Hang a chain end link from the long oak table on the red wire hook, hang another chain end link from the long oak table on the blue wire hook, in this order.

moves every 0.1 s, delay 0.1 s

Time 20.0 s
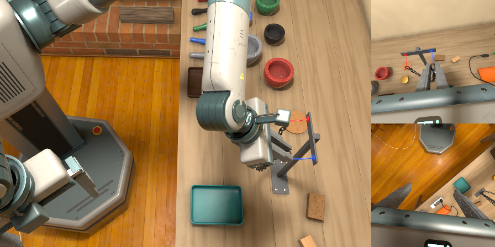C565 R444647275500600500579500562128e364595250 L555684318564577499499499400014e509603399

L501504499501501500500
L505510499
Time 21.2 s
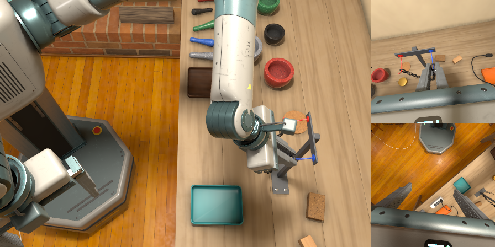C565 R444647275500600500579500562128e364595250 L560692317564577499498500400014e511606397

hold
hold
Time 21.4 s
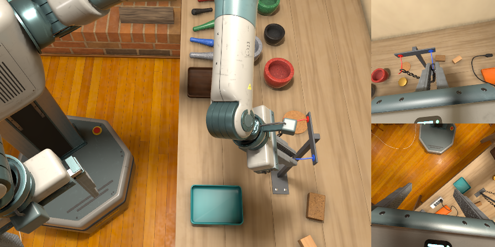C565 R444647275500600500579500562128e364595250 L560692317564577499498500400014e511606397

hold
hold
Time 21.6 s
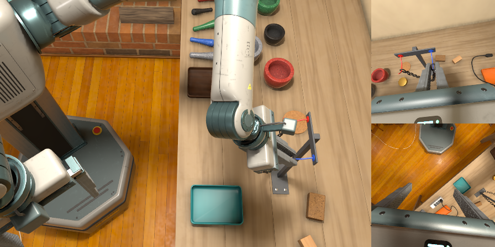C565 R444647275500600500579500562128e364595250 L560692317564577499498500400014e511606397

hold
hold
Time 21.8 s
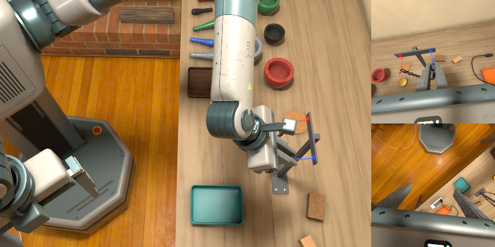C565 R444647275500600500579500562128e364595250 L560692317564577499498500400014e511606397

hold
hold
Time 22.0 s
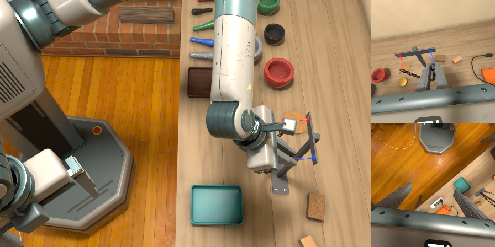C565 R444647275500600500579500562128e364595250 L560692317564577499498500400014e511606397

hold
hold
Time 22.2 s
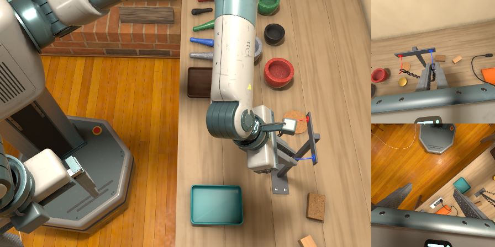C565 R444647275500600500579500562128e364595250 L560692317564577499498500400014e511606397

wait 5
L498499500500499500532
hold
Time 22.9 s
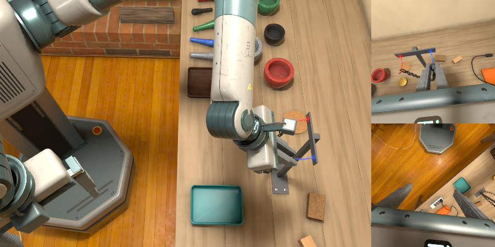C565 R444647275500600500579500562128e364595250 L560692317564577499498500400014e511606397

hold
hold
